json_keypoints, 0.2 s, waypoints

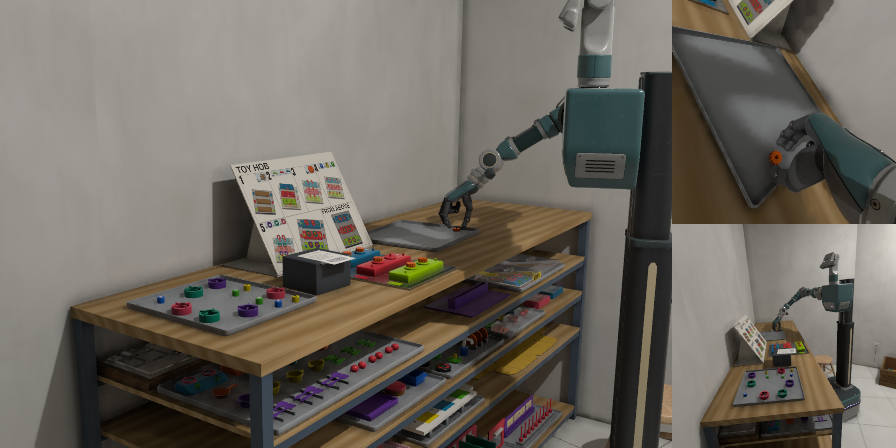R 408 -475 28, -1 0 -100, 97 23 -1, 31, tips 15 24 124, 24 70 125, 6 70 125, -10 40 66, -21 39 59. Base. Camera 139 1825 484, 27 -94 -20, -96 -28 0
{"arm": {"points": [409.1, -474.1, 148.3, 383.2, -480.5, 28.6, 432.6, -468.8, 28.1], "thumb": [15.2, 24.2, 124.1], "index": [24.2, 70.0, 125.2], "middle": [6.3, 70.0, 125.5], "ring": [-9.9, 39.9, 65.9], "little": [-21.1, 39.3, 59.2]}, "base": [0.0, 0.0, 0.000]}

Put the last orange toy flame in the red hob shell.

{"arm": {"points": [409.3, -473.9, 139.4, 383.6, -480.3, 19.7, 433.0, -468.7, 19.2], "thumb": [15.2, 24.3, 124.1], "middle": [6.3, 69.9, 124.8], "ring": [-9.9, 39.8, 65.9], "little": [-20.9, 39.3, 59.1]}}
